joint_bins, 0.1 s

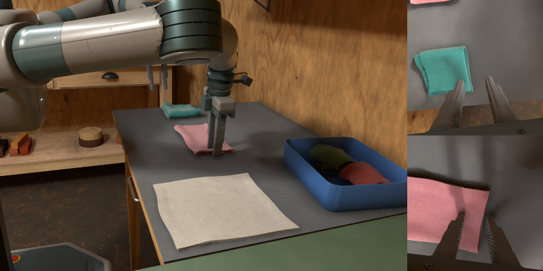R joints 105 37 -113 107 -79 69 64, 583 -166 817, -1 9 -100, 3 -100 -9, 37. L joints 113 49 -103 127 100 -84 -12, 492 225 912, 7 1 -100, -100 -4 -7, 37. Torso joints 566. Base. Camera 275 -1039 1203, 28 89 -35, 96 -29 3

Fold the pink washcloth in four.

127 128 129 128 128 127 127 68 128 128 128 128 128 128 128 74 128 128 128 128
